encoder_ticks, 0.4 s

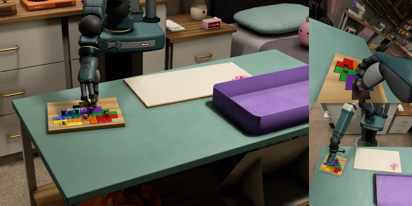R joints 16 38 84 19 12, 723 -165 51, 7 11 -99, 91 -42 2, 20, tips 15 28 124, 25 64 126, 6 63 125. Torso joints 485. Camera 2045 -248 712, -87 18 -45, 20 98 1
2228,2486,3000,2268,2181,20,15,28,124,25,64,126,6,63,125,485

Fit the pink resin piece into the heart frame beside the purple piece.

2136,2361,3240,2017,2156,20,15,29,125,23,65,126,7,65,126,485
